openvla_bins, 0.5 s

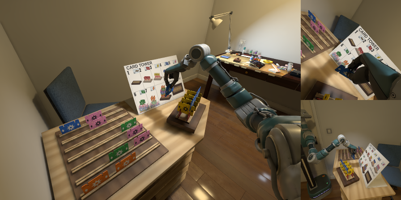R 106 -77 731, -5 81 58, -81 -37 44, 0, tips 15 40 124, 23 53 125, 6 53 125, -10 42 56, -22 42 51. Base. Camera 544, 2 -83 -56

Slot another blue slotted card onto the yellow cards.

206 105 154 130 120 122 0 128 128 128 128 128 128 128 128 128 128 128 128 128 128 128 128 128 128
